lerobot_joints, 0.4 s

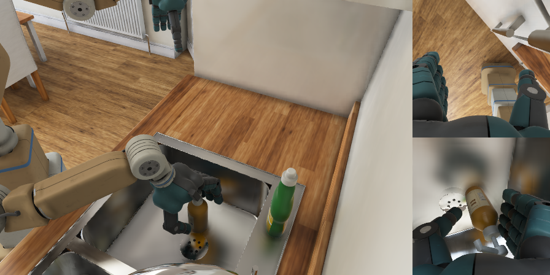R joints 9 31 94 -151 79 147, 542 -413 90, 39 -1 -92, 73 62 30, 81, tips 0 -55 180, 43 52 184, 14 52 184, -14 52 184, -43 52 184. L joints 55 16 64 18 -117 100, 654 241 278, 0 0 -100, 0 -100 0, 156, tips 0 97 180, 43 -93 183, 14 -93 183, -14 -93 183, -43 -93 183. Torso joints 598. Camera 426 -864 812, 23 68 -70, 95 -31 0
{"right_j1.pos": 9.0, "right_j2.pos": 30.7, "right_j3.pos": 93.9, "right_j4.pos": -151.3, "right_j5.pos": 78.7, "right_j6.pos": 146.8, "right_grip.pos": 52, "right_thumb_x.pos": 0.0, "right_thumb_y.pos": -54.9, "right_thumb_z.pos": 180.1, "right_index_x.pos": 42.7, "right_index_y.pos": 52.3, "right_index_z.pos": 183.6, "right_middle_x.pos": 14.2, "right_middle_y.pos": 52.3, "right_middle_z.pos": 183.6, "right_ring_x.pos": -14.2, "right_ring_y.pos": 52.3, "right_ring_z.pos": 183.6, "right_little_x.pos": -42.7, "right_little_y.pos": 52.3, "right_little_z.pos": 183.6, "left_j1.pos": 54.6, "left_j2.pos": 15.8, "left_j3.pos": 64.1, "left_j4.pos": 18.3, "left_j5.pos": -116.6, "left_j6.pos": 99.7, "left_grip.pos": 100, "left_thumb_x.pos": 0.0, "left_thumb_y.pos": 96.6, "left_thumb_z.pos": 180.2, "left_index_x.pos": 42.7, "left_index_y.pos": -93.4, "left_index_z.pos": 183.4, "left_middle_x.pos": 14.2, "left_middle_y.pos": -93.4, "left_middle_z.pos": 183.4, "left_ring_x.pos": -14.2, "left_ring_y.pos": -93.4, "left_ring_z.pos": 183.4, "left_little_x.pos": -42.7, "left_little_y.pos": -93.4, "left_little_z.pos": 183.4, "t1.pos": 597.8}

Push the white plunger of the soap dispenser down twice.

{"right_j1.pos": 9.6, "right_j2.pos": 32.3, "right_j3.pos": 96.5, "right_j4.pos": -149.9, "right_j5.pos": 81.5, "right_j6.pos": 148.4, "right_grip.pos": 52, "right_thumb_x.pos": 0.0, "right_thumb_y.pos": -55.6, "right_thumb_z.pos": 180.0, "right_index_x.pos": 42.7, "right_index_y.pos": 52.5, "right_index_z.pos": 183.6, "right_middle_x.pos": 14.2, "right_middle_y.pos": 52.5, "right_middle_z.pos": 183.6, "right_ring_x.pos": -14.2, "right_ring_y.pos": 52.1, "right_ring_z.pos": 183.5, "right_little_x.pos": -42.7, "right_little_y.pos": 52.5, "right_little_z.pos": 183.6, "left_j1.pos": 54.6, "left_j2.pos": 15.8, "left_j3.pos": 64.2, "left_j4.pos": 18.3, "left_j5.pos": -116.6, "left_j6.pos": 99.7, "left_grip.pos": 100, "left_thumb_x.pos": 0.0, "left_thumb_y.pos": 96.6, "left_thumb_z.pos": 180.2, "left_index_x.pos": 42.7, "left_index_y.pos": -93.4, "left_index_z.pos": 183.4, "left_middle_x.pos": 14.2, "left_middle_y.pos": -93.4, "left_middle_z.pos": 183.4, "left_ring_x.pos": -14.2, "left_ring_y.pos": -93.4, "left_ring_z.pos": 183.4, "left_little_x.pos": -42.7, "left_little_y.pos": -93.4, "left_little_z.pos": 183.4, "t1.pos": 597.8}
